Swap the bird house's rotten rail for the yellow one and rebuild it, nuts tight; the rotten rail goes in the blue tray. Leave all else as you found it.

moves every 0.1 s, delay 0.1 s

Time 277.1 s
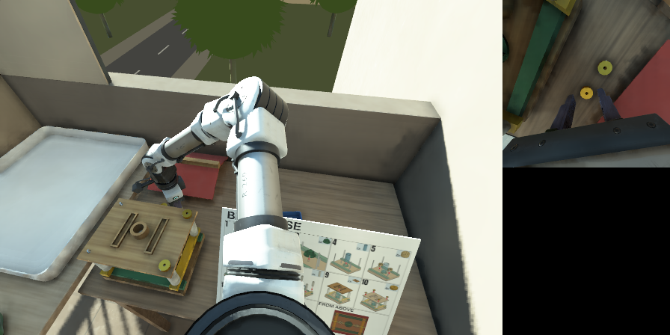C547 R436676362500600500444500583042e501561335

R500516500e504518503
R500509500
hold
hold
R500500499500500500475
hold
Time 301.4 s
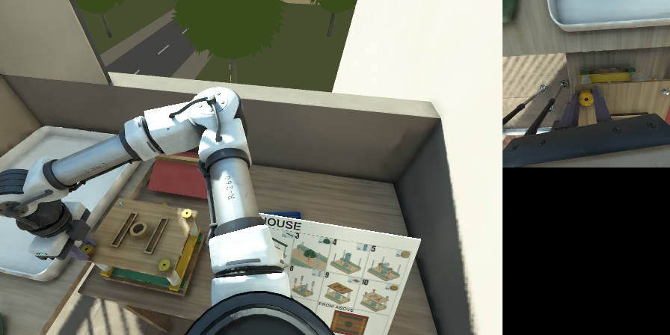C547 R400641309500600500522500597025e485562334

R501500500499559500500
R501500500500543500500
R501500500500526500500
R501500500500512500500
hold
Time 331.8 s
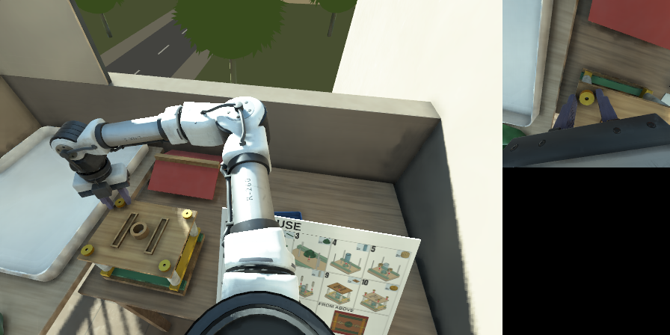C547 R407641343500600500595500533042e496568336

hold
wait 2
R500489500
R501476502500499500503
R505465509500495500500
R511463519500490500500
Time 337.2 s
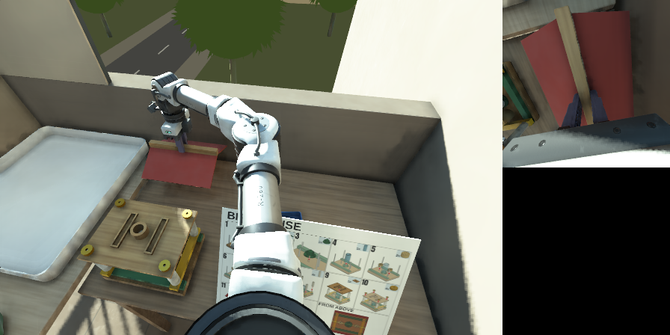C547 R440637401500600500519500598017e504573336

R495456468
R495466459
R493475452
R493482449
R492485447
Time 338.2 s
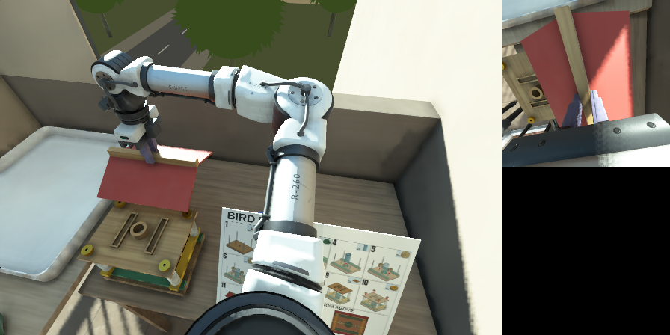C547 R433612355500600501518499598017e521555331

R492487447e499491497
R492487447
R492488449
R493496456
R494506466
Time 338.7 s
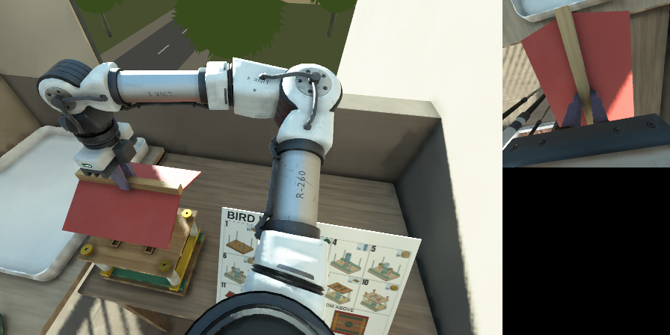C547 R429605328500600500518500598017e519550329

R496514481
R498517492
R499512497
R500504499
hold
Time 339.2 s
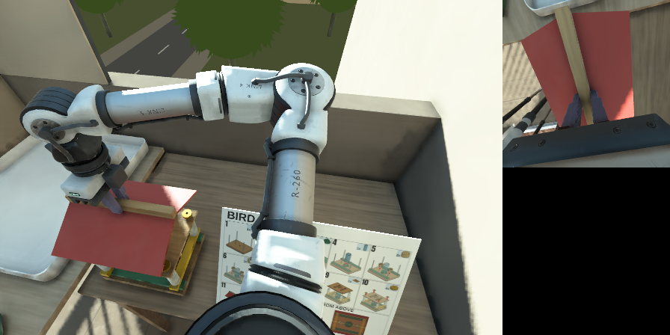C547 R428612321500600500518500598017e518551330

hold
hold
R500502500499501500500
R500505501497501500500
R500507501496500500500
R500508501
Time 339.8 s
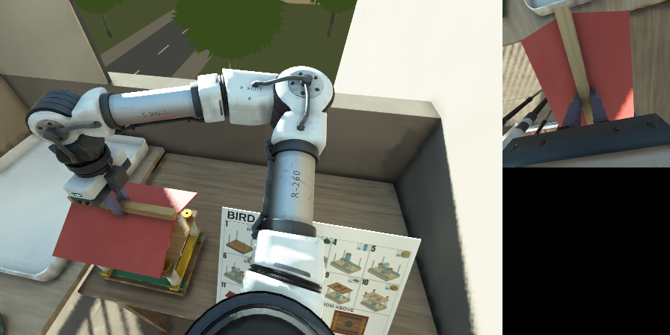C547 R428613321500600496519504598017e518553331

R500507500499500500500
R500506499
R500505500
R500504500
R500503500
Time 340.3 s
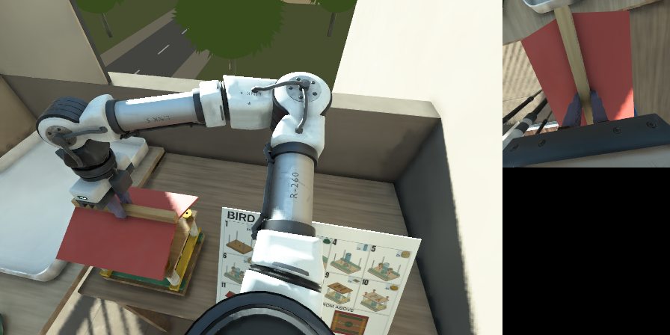C547 R428617321500600496519504598017e518555331

R500502500
R500502500499500500500
hold
hold
R499502500
R498501500
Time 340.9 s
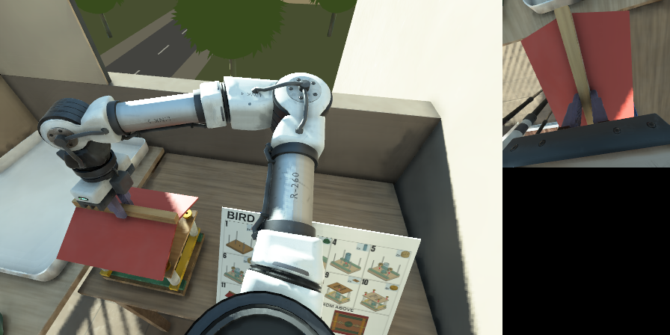C547 R428617321499600496519504598017e518555331

R497501500
R497502501
R497502500
hold
R498502500
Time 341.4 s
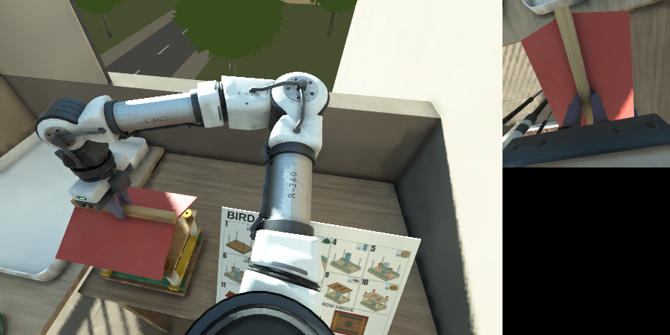C547 R427617322500600496519504598017e517555332

hold
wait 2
R500502500
R501502500
R502502500
R503501499
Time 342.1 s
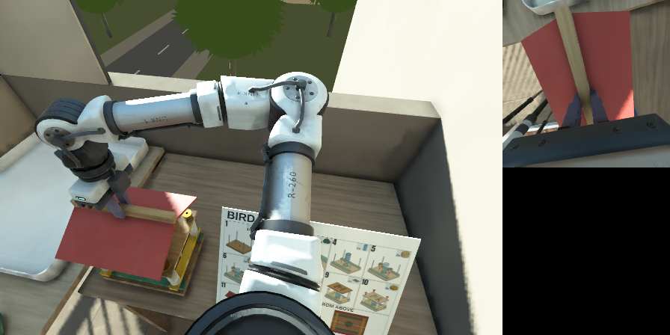C547 R427617322499600496519504598017e518555332

R504501499
R504501499
R504501499
R504501499
R504501499
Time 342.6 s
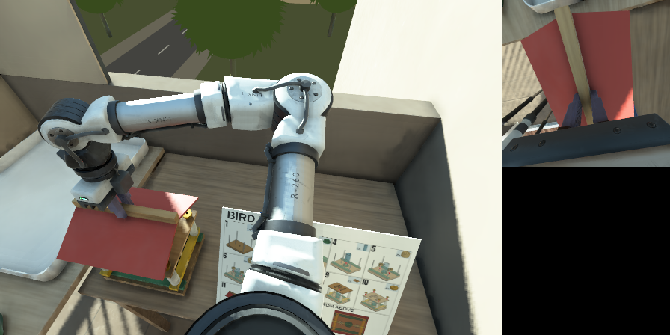C547 R428617321499600496518504598017e519555331

R504500499
hold
hold
hold
R501500503
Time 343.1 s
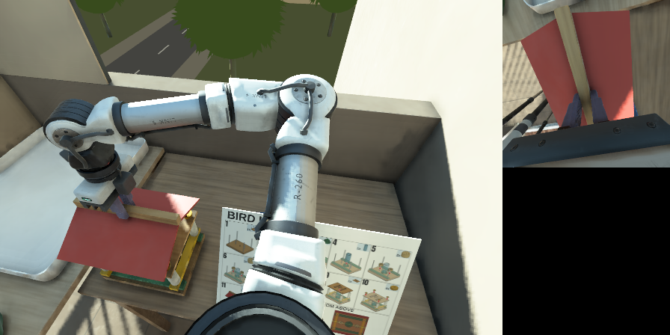C547 R429617321498600496519505598017e521556331

R499500506
R499501505501500498500
R499501501503500499500
R499501499505500499500
R499501499505500500500
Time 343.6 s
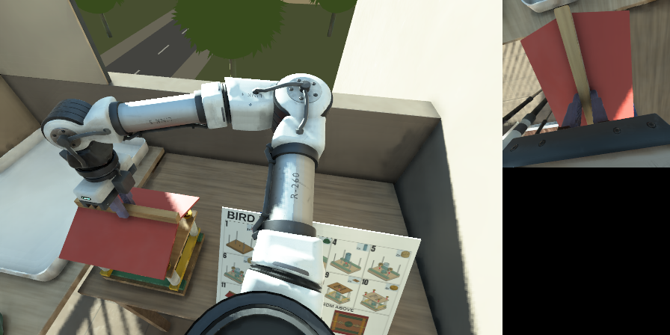C547 R428618322500600497519503598017e518555331

R499501499
R499500499502500500500
R499499499
hold
R500499500
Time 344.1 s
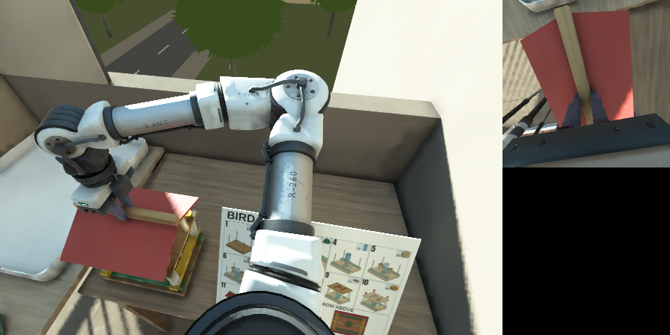C547 R428619321501600500519500598017e518554331

hold
R500500500
R500503500
R500506500
R500509500
R500512500
hold
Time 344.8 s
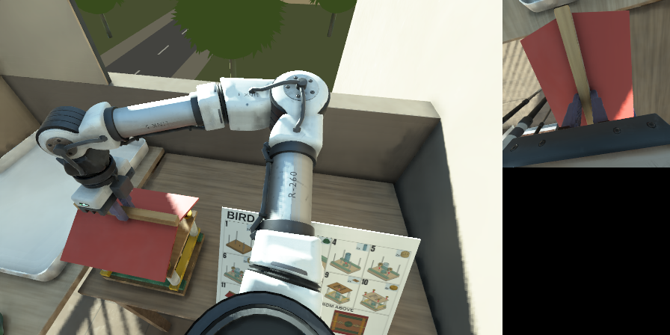C547 R428619321500600500519500598017e517555332

hold
R500507500
R500503500
R500502500
hold
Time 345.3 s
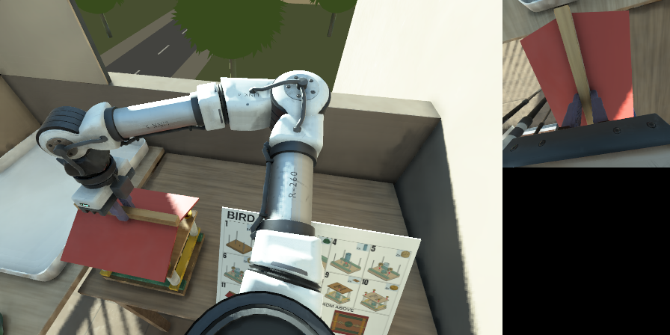C547 R428619321500600500519500598017e518554331

hold
R500500500
R500497500
hold
hold
hold
R500498500
R500500500500500500528
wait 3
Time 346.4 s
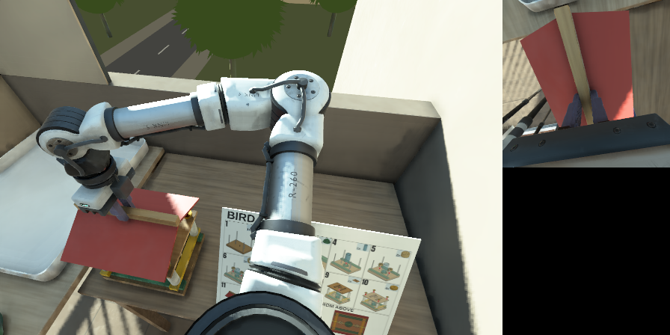C547 R428619321500600500519500598032e518554331

hold
hold
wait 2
R500490500
R500479500
R500466500
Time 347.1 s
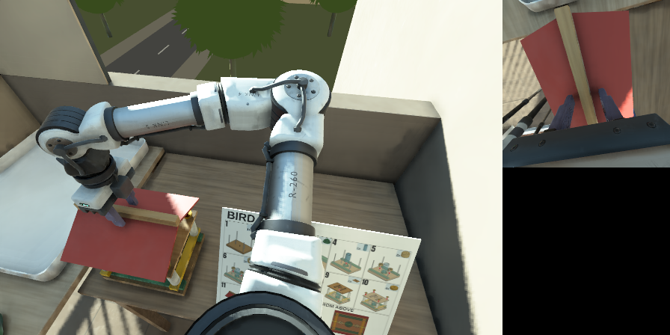C547 R428617321500600500519500598045e518552330

R501458500
R500455500
R500458499
R500467499
R501477500
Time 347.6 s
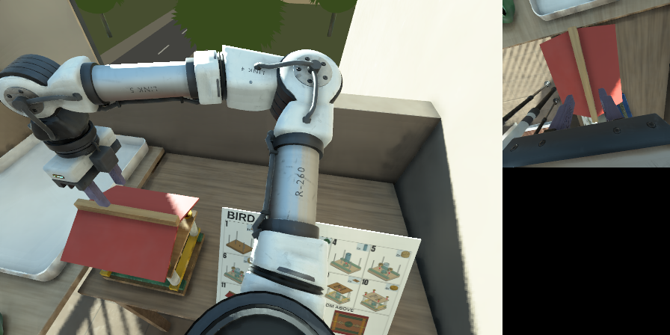C547 R428596321500600500519500598045e518543327

R500489500
R500496500
hold
hold
hold
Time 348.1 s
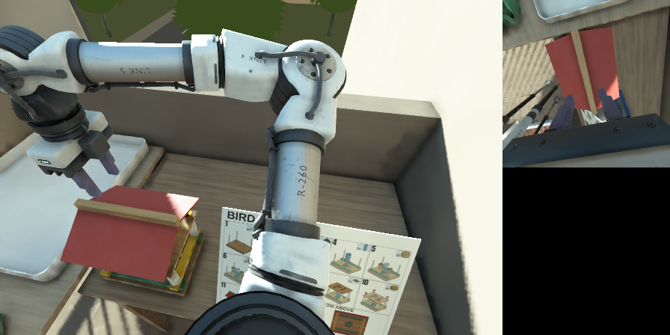C547 R428592321500600500519500598045e518542326

hold
hold
hold
hold
hold
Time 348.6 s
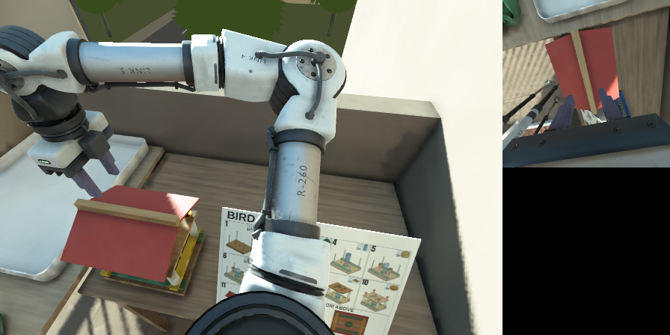C547 R428592321500600500519500598045e518542326

done
